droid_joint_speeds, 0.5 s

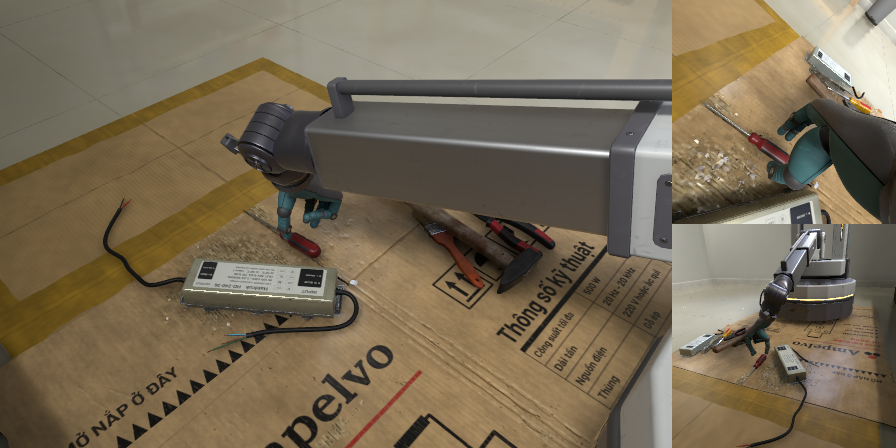R joints -7 72 281 -27 -72 102, 805 19 63, 5 20 -98, 9 -98 -20, 42, tips 15 19 121, 23 76 123, 7 76 123, -9 31 79, -18 32 70. Torso joints 10. Camera 325 434 655, 51 -53 -68, -72 -69 0

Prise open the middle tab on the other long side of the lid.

[0.01, -0.08, 0.021, 0.02, 0.07, 0.05, 0.55, 0.000, 0.000, 0.000, 0.000, 0.000, 0.000, 0.000, 0.000, 0.000, 0.000, 0.000, 0.000, 0.000, 0.000, 0.000, 0.000]
